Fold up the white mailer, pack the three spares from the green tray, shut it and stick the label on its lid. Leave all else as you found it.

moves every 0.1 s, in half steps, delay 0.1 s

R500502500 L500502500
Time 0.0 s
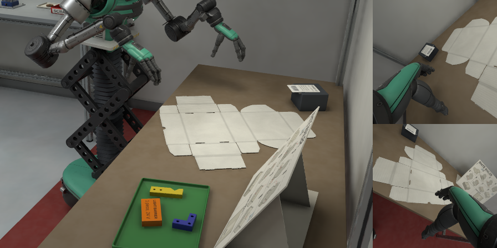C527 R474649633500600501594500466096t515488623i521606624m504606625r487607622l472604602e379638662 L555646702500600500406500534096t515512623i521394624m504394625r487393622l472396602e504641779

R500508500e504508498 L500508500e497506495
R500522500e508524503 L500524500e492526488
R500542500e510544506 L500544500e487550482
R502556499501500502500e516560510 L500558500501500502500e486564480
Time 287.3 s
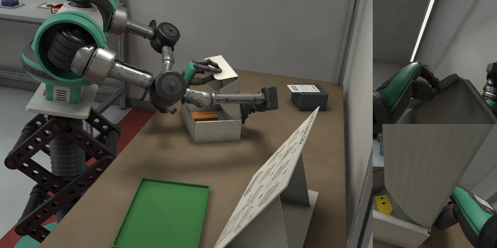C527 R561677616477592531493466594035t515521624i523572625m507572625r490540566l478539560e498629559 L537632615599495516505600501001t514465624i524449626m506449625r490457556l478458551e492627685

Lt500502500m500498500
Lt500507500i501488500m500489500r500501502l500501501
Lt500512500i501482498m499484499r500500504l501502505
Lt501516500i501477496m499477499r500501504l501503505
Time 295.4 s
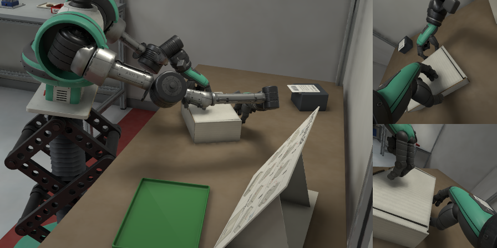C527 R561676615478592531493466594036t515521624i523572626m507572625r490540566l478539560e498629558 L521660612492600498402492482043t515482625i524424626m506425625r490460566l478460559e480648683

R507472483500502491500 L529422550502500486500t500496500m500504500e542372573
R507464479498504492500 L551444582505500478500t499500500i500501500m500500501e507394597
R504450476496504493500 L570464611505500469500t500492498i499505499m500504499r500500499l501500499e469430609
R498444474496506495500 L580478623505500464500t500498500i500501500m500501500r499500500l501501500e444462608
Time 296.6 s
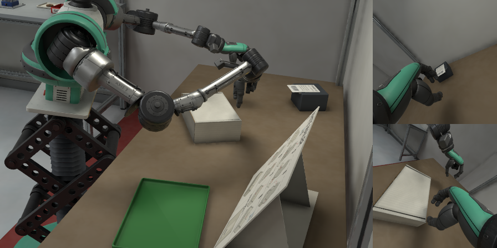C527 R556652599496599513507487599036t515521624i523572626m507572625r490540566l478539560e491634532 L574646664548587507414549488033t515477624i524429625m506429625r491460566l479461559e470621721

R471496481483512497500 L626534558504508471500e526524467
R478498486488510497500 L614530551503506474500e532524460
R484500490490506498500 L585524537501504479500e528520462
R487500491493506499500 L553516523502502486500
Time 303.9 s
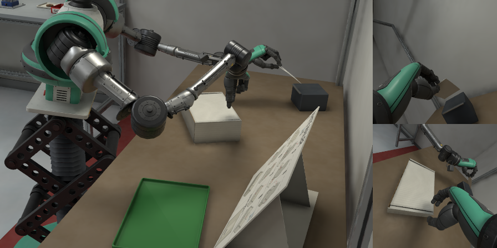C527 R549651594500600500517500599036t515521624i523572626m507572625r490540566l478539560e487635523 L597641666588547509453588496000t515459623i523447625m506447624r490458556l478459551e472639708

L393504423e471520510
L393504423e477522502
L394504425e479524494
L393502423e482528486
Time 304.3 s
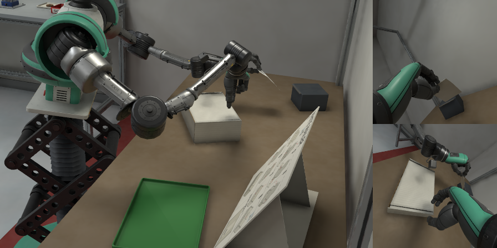C527 R549651594500600500517500599036t515521624i523572626m507572625r490540566l478539560e487635523 L575641651588547509453588495000t515459623i523447625m506447624r490458556l478459551e466643711

L393504421500498500500e485532478
L393504423e490534471
L393502423e491536464
L394504425e492540457
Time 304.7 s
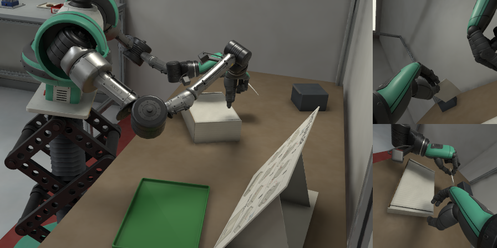C527 R549651594500600500517500599036t515521624i523572626m507572625r490540566l478539560e487635523 L554641636588547510453588494000t515459623i523447625m506447624r490458556l478459551e462649707

L397504426501498497500e493540450
L408508436e493536450
L428512448e492528457
L455522466
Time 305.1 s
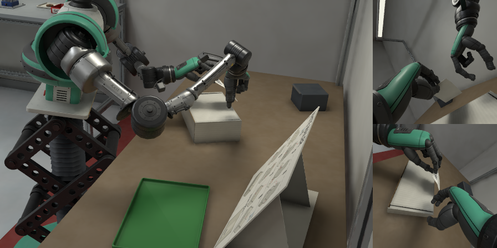C527 R549651594500600500517500599036t515521624i523572626m507572625r490540566l478539560e487635523 L534641623588547511453588494000t515459623i523447625m506447624r490458556l478459551e460657699

L479528484
L493526495
hold
hold
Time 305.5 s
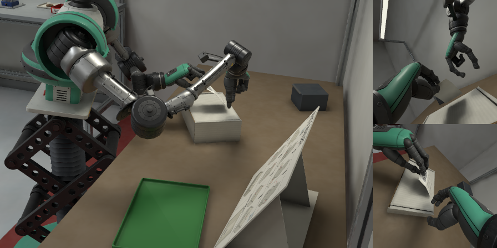C527 R549651594500600500517500599036t515521624i523572626m507572625r490540566l478539560e487635523 L528646619588547511454588494000t515459623i523447625m506447624r490458556l478459551e458660695

L500502500
hold
L500504500
R497504508 L500514500500496500500
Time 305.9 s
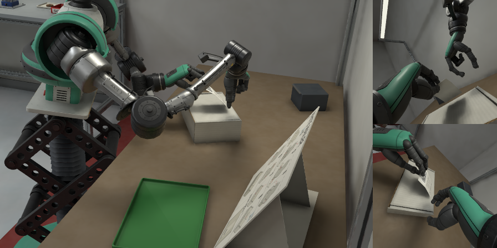C527 R549651594500600500517500599036t515521624i523572626m507572625r490540566l478539560e487635523 L528646619588547511454588494000t515459623i523447625m506447624r490458556l478459551e458660695

R496508520 L498528501500494500500
R492514539 L493540499500494500500
R491518554 L488544497500496500500t500493497r500499500
R489518563 L483546497
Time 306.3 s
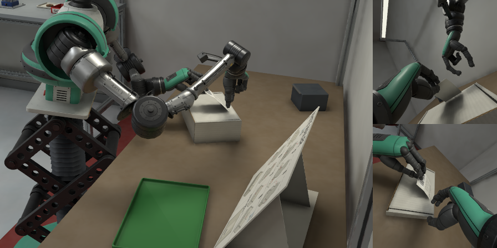C527 R548652598500600500517500598036t515521624i523572626m507572625r490540566l478539560e487636525 L527650619587547514454588493000t515459623i523447625m506447624r490458556l478459551e457661694

R488518562 L479544499499498503500e490506498
R490516547 L481538498498500510500
R493512530 L488528497498500514500
R496506515 L492516497
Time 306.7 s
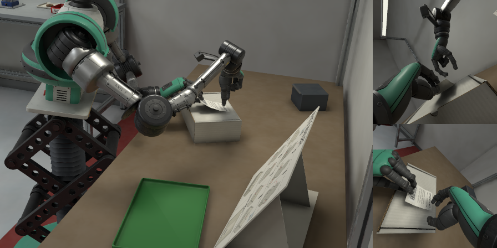C527 R546656609500600500517500599036t515521624i523572626m507572625r490540566l478539560e489637531 L524659618586549515452587491000t515459623i523447625m506448624r490457556l478459551e454663693

L496508497
R500502500
hold
hold
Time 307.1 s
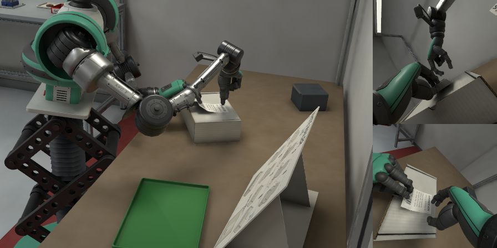C527 R546656611500600500517500599036t515521624i523572626m507572625r490540566l478539560e489638532 L523661618584553514448585491000t515459623i523447625m506448624r490457556l478459551e454663693

hold
R498506510
R495512522
R492522537
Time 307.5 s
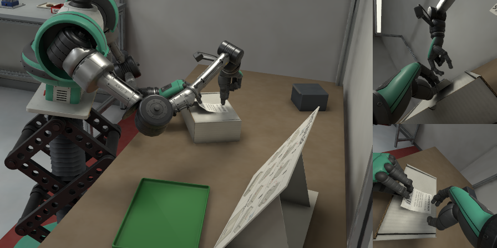C527 R546656612500600500517500599036t515521624i523572626m507572625r490540566l478539560e489638532 L523661618584553514448585491000t515459623i523447625m506448624r490457556l478459551e454663693

R492530546
R493534541
R495534527
R496530511
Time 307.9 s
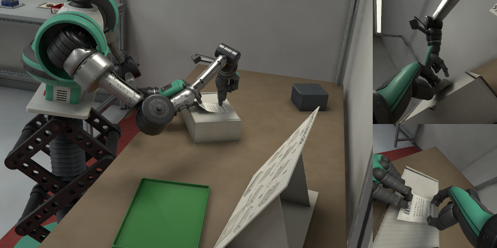C527 R544661620500600500517500599036t515521624i523572626m507572625r490540566l478539560e490640537 L523661618584553514448585491000t515459623i523447625m506448624r490457556l478459551e454663693

R497524504
R500516500
hold
hold
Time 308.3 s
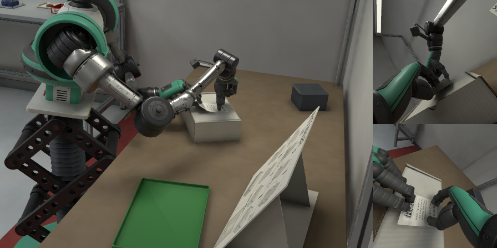C527 R544666621500600500517500599036t515521624i523572626m507572625r490540566l478539560e489642538 L523661618584553514448585491000t515459623i523447625m506448624r490457556l478459551e454663693

hold
R497504499
R499510498
R500516500
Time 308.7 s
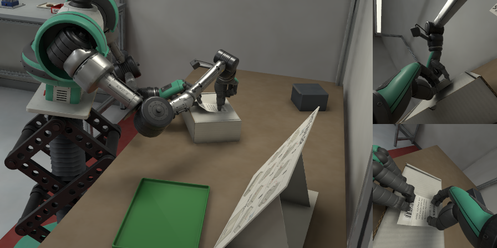C527 R544666621500600500517500599036t515521624i523572626m507572625r490540566l478539560e489642538 L523661618584553514448585491000t515459623i523447625m506448624r490457556l478459551e454663693

R500520500
R500522500
R501524497t500501500
R501526497
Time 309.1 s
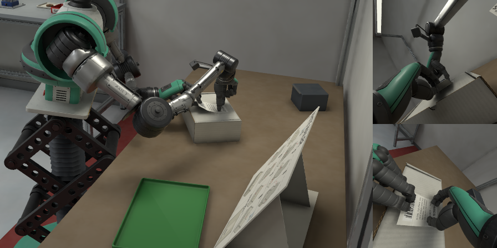C527 R544666621500600501517499599036t515521624i523571625m507571625r490540566l478539560e488642538 L523661618584553514448585491000t515459623i523447625m506447624r490457556l478459551e454663693

Rt500502500m499501501 Lt499493498
hold
Ri501501500
R501528497m500501501
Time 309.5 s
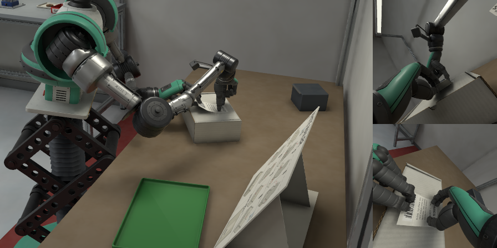C527 R544667621501600501517499599036t515521624i523571625m506571625r490540566l478539560e489642538 L523661618584553514448585491000t515459623i523447625m506447624r490457556l478459551e454663693

Rt500503500i501502500
hold
hold
Lt500497499i500502499m500502499
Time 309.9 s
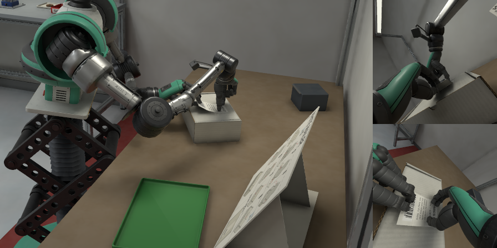C527 R544667621501600500517499599036t515521624i524571625m506571625r490540566l478539560e489642538 L523661618584553514448585491000t515459624i523447625m506447624r490457556l478459551e454663693

Rm500502502 Lt501500500i500500501m500501500
Rt499503500 Lt500501500i500499500m500499500
Ri500502501 Lt500502500i500498500m500498500
Rt499504500 Lt500502500i500497500m500497500
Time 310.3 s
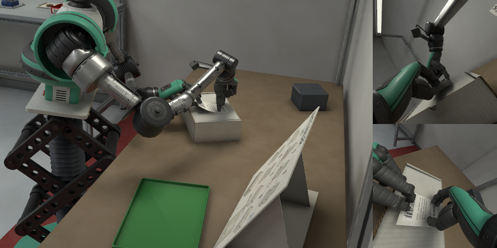C527 R544667621501600500517499599036t515521624i524572625m506571625r490540566l478539560e489642538 L523661618584553514448585491000t515460624i523446625m506447625r490457556l478459551e454663693

Lt500503500i500496500m500497500
Lt500510500i500491500m500491500r500501502l500500502
Lt500514500i500490500m500489500r500502506l500501503
Lt500514500r500501505l501502506
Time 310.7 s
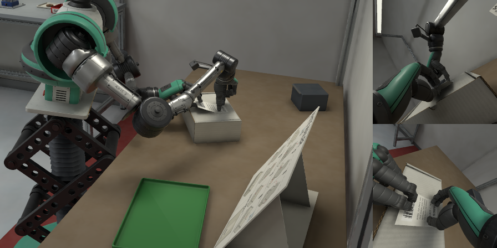C527 R544666621501600501517499599036t515521625i524572626m506571625r490540566l478539560e488642538 L523661618584553514448585491012t515467624i523440625m506440624r490458557l478459552e454663693

Rt499504499i499501500 Lt500511500i501495501m500495501r500501503l500501504
Lr500500502
Rt499505499m501503501 Lr500500502l500500502
Rm501503502 L496502500t499500500r500500502
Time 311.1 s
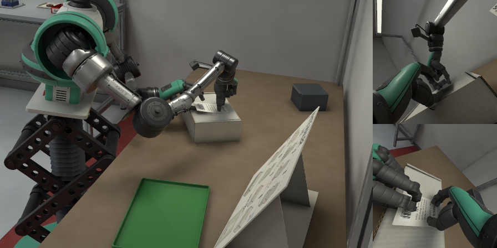C527 R544666621501600501517499599036t515521624i523572625m506571625r490540566l478539560e488642538 L523661618584552514448585491031t515479624i524433626m506433625r490459562l478460556e454663693

L491504500t499498500r500500502
Rm501503502 L481504498t500496500r500500502l501500502
L472504493t500495501
L465500493499500503500
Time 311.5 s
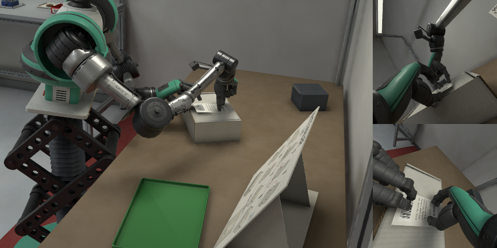C527 R544667621501600501517499599035t515522624i523572625m506571625r490540566l478539560e488642538 L519661617584553514448585491029t515477624i524433626m506433625r490459565l478461559e453664693

L465494493499500507500t500498500r500501501
Rt500503500 L473480495496500520500
Rm501504502 L486460498494498534500e507508474
Ri501500500 L495450498493498541500e514508464
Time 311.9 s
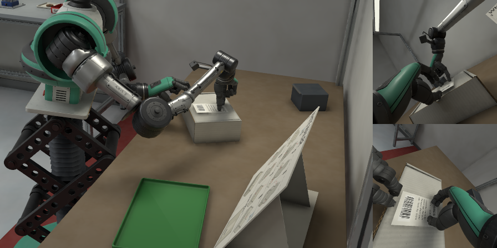C527 R544667621501600501517499599034t515523624i523572625m506571625r490540566l478539560e488642538 L513658616579560513441580490026t515474624i524433626m506433625r490460566l479460559e450665692

Rt500502500 L499456498493500537500e508510458
Rm500504502 L502472499496502524500e496512464
L503490501499500512500e497508479
hold
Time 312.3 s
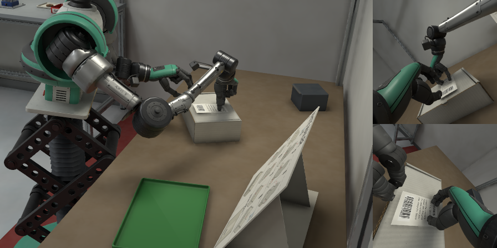C527 R544666621501600501517499598034t515523624i524572625m507572625r490540566l478539560e488642538 L511651616564576511425565488026t515474624i524433626m506433625r490460566l479460559e451667685

Rt499501501i500499501
hold
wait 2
Rt499500500i500499500 L505504502
Rt500499500 L508504503
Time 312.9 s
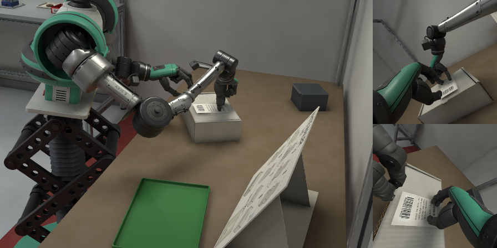C527 R544666621501600501517499598033t515523625i524572626m506572626r490540566l478539560e488642538 L511650616564576511425565487026t515474624i524433626m506433625r490460566l479460559e451668684

Ri499499499
Rm500505501
Rt500499499
Ri500501500
R499526498t500498500
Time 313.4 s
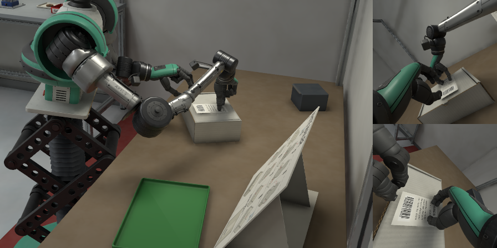C527 R544666621501600501517499599033t515523624i523571625m506572625r490540566l478539560e488642538 L512650616564576511425565487026t515474624i524433626m506433625r490460566l479460559e451668684

R501514497 L504504500498500501500
R500498496i501502501
R501470488499502503500 L502504499
R501446475500506500500m500504502 L500502500
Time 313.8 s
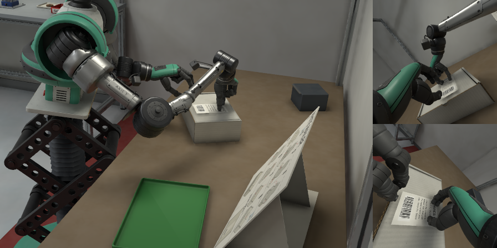C527 R544666621500600500517500599036t515522624i523572625m506573625r490540566l478539560e489642538 L512651616563577511424564487026t515474624i524433626m506433625r490460566l479460559e451668684

R501438442504514498500i500499500m500498500 L507502501497500508500
R498448410507520496500m500496499 L520506504491502518500
R498454383510526497500 L541510507483504537500
R500454373512530497500t500501500 L559512511476504552500
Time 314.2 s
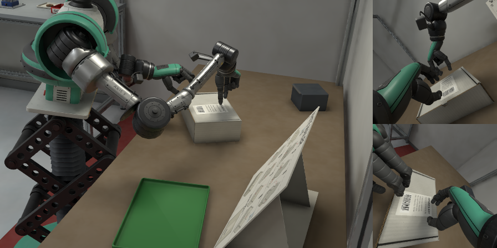C527 R544655611502600503525497597037t515521624i524572626m506574626r490540566l478539560e487640529 L514651616559580508421560486026t515474624i524433626m506433625r490460566l479460559e451668683

R501454370512532497500 L572518516476504565500
R500456373510532497500 L574526515479504570500e558482450
R499460385510528497500 L559532511489502563500e576466474
R501466402508524498500 L541534507501500548500e577458498
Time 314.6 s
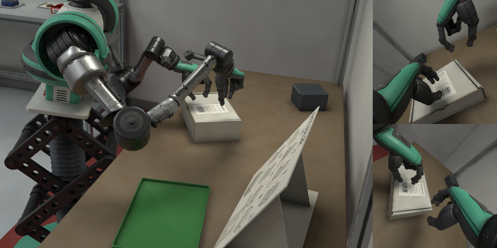C527 R544645586506599510545488589035t515522624i524572626m506573626r490540566l478539560e475638511 L525655618522597493404520482026t515474624i524433626m506433625r490460566l479460559e456667675

R500476431506516499500 L521538503509498527500e554466514
R499484456502510499500 L510534502508498512500e530476521
R498494479 L501530502504500505500e511490517
R501500493500502500500 L499524503504500503500e504496507
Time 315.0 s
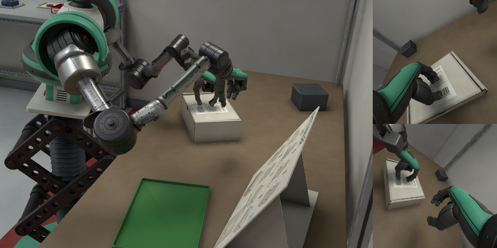C527 R544639571509599514555484582035t515522624i524572626m506572626r490540566l478539560e467635502 L530662619499600496402498482026t515474624i524433626m506433625r490460566l479460559e467661676

hold
R500502500
hold
L500502500
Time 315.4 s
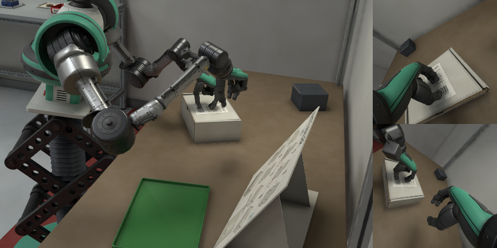C527 R544639570509599514556483581035t515522624i524572626m506572626r490540566l478539560e467635502 L530665619497600498402497482026t515474624i524433626m506433625r490460566l479460559e467660678

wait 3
L497502499
L495502498
hold
hold
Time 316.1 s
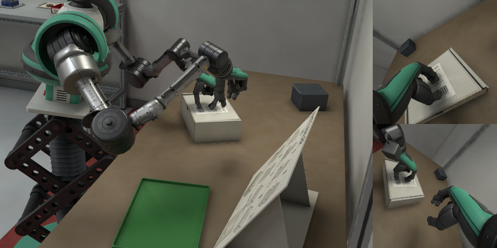C527 R544639570509599514556484581035t515522624i524572626m506572626r490540566l478539560e467635502 L530665619498600498402497482026t515474624i524433626m506433625r490460566l479460559e467661677

L500502500
hold
L500504500
L500510500
L500516500
L498520501
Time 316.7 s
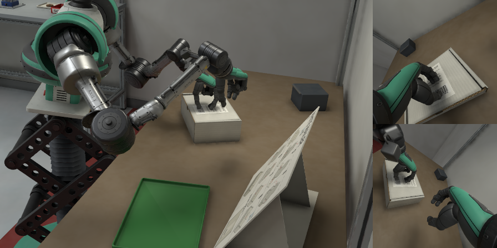C527 R544639570509599514556483581035t515522624i524572626m506572626r490540566l478539560e467635502 L530665619498600498402498482026t515474624i524433626m506433625r490460566l479460559e467661677

L498522501i500499500
Lm501499500
hold
Lm501498501
Li500498501m500497501
